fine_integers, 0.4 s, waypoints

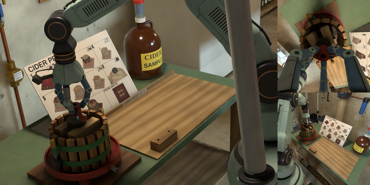R 442 302 233, 1 0 -100, 58 -81 0, 28, tips 0 -21 146, 17 9 146, -22 13 145. Base. Camera -475 1050 865, 58 -67 -46, -78 -62 -8
44233,30203,23340,29911,9563,106,2821,0,-2111,14565,1700,893,14554,-2244,1316,14541,0,0,0

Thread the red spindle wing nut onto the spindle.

44266,29968,23305,31275,-3156,152,1356,0,273,13287,-802,-716,12839,469,-859,12645,-7,-7,-1
